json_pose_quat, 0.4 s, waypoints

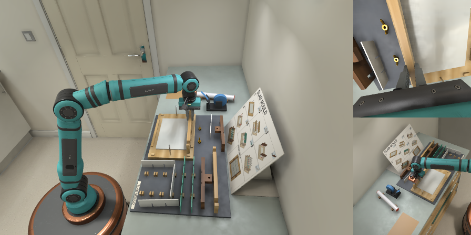R 789 41 84, 0 0 -100, -96 29 0, 14. Camera 593 -861 845, 10 77 -63, 98 -19 -7
{"arm": {"position": [0.789, 0.041, 0.084], "rotation": [0.001, 0.597, -0.802, -0.001], "gripper": 0.014}}

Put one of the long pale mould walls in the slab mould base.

{"arm": {"position": [0.791, 0.041, 0.079], "rotation": [0.002, 0.597, -0.802, 0.000], "gripper": 0.000}}
